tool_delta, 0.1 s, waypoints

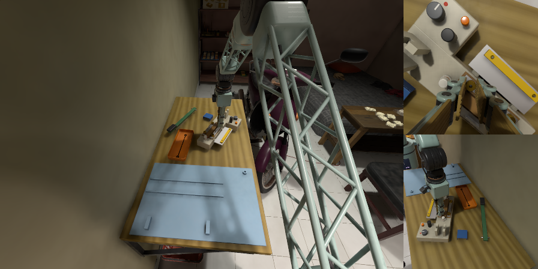R 124 666 843, 0 100 0, 8 0 -100, 19. Camera 760, 0 68 74, 100 0 0

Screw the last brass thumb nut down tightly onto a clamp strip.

R500500500500499542492
